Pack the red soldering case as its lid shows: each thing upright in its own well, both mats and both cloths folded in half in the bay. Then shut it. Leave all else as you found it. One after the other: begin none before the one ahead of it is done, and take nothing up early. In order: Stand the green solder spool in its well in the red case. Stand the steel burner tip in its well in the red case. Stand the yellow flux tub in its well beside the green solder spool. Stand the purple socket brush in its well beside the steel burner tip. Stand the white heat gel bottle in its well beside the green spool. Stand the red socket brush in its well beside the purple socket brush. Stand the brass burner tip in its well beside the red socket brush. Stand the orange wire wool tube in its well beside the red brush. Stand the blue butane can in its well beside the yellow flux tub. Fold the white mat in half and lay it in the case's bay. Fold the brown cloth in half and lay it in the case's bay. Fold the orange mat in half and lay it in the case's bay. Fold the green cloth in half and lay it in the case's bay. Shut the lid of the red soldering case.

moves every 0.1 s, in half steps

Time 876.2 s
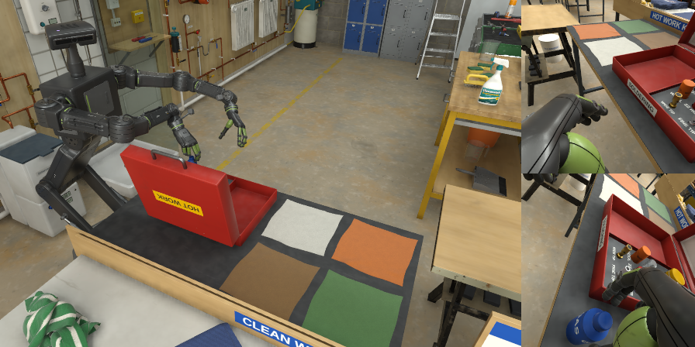C534 R419727618500600500574500433057t515511625i523583625m506583625r490540566l478539559e366668567 L463719640464579450418499557096t515512623i521394624m504394625r487393622l472396602e396674717

R498522499
R498520499
R498516499
R498514499
R498512499
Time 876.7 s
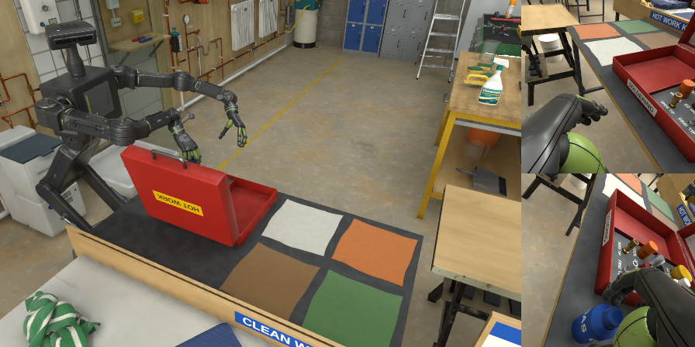C534 R420734618500600500574500433057t515511625i523583625m506583625r490540566l478539559e366671568 L463719640464579450418499557096t515512623i521394624m504394625r487393622l472396602e396674717

R498508499
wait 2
R498498499
hold
Rt500506500i500495500m500495500
hold
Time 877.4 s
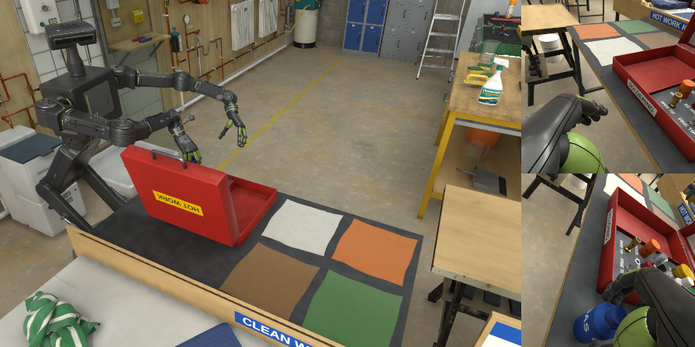C534 R420735618500600500574500433053t515513625i523581626m506581625r490540566l478539559e365672568 L463719640464579450418499557096t515512623i521394624m504394625r487393622l472396602e396674717

Rt500506500i500495500m500495500
Rt500505500i500495500m500495500
Ri500495500m500495500
Rt500504500i500495500m500495500
Rt500504500i500495500m500495500
Rt500500499i500499500m500499500
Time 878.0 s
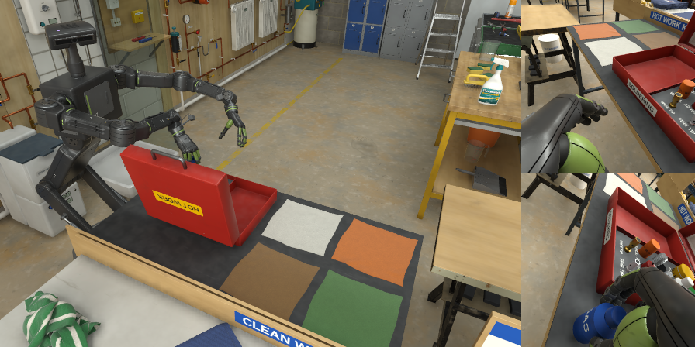C534 R420735618500600500574500433040t515519625i524573626m506574626r490540566l478539559e365672568 L463719640464579450418499557096t515512623i521394624m504394625r487393622l472396602e396674717

Rt500506499i500498499m500498499
Rt501512498i500495499m500496499r500500497l501501498
Rt501516497i499493499m500493498
Rr500500497l501501497
Rt501515497i499492499m500492498r500500497
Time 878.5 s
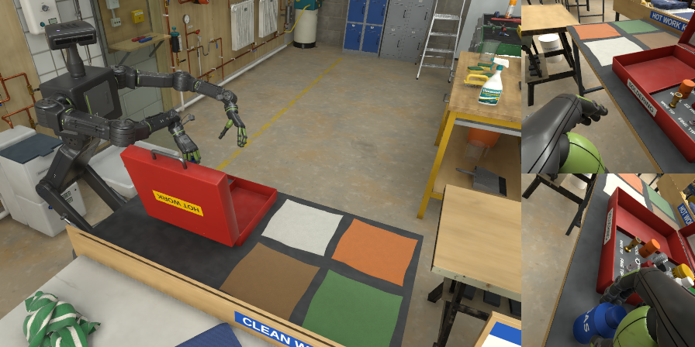C534 R420735618500600500574500433038t515521624i524573626m506574625r490540563l479540557e365672568 L463719640464579450418499557096t515512623i521394624m504394625r487393622l472396602e396674718

Rl500500498
Rr500500497l500500498
Rl500500498
Rr500501497l500501498
hold
Rr500501497l500501498
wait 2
R498488499r500501499l500501499
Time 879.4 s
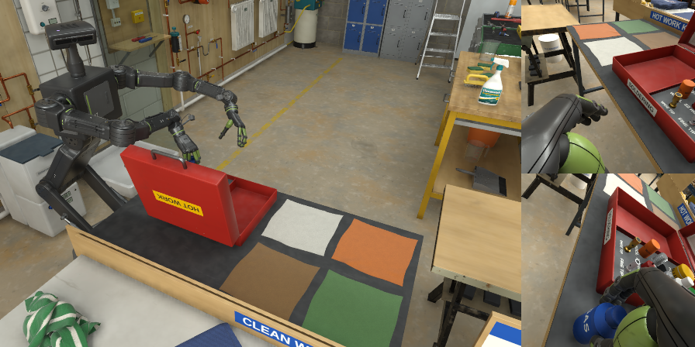C534 R420735618500600500574500433037t515521624i524572626m507574625r490541557l478541552e365672568 L463719640464579450418499557096t515512623i521394624m504394625r487393622l472396602e396674717

R498478499
R498468499
R498464499e501478498
R498458499e501474498
R498454501e501476498
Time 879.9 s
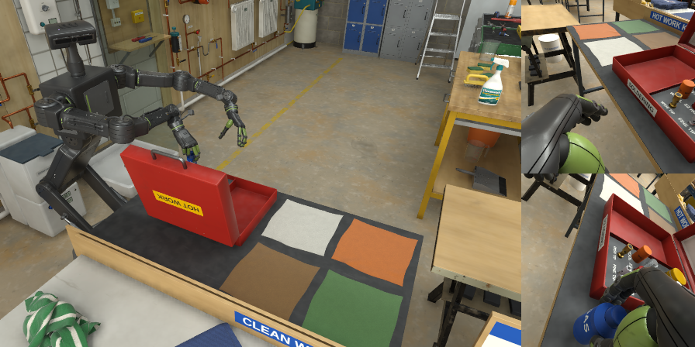C534 R420727618500600500574500433037t515521624i524572626m507574625r490542556l478542551e366667567 L463719640464579450418499557096t515512623i521394624m504394625r487393622l472396602e396674717

R498450499e501472496
R498444494
R504442482500502500500
R508448469500506500500
R514454451500508500500
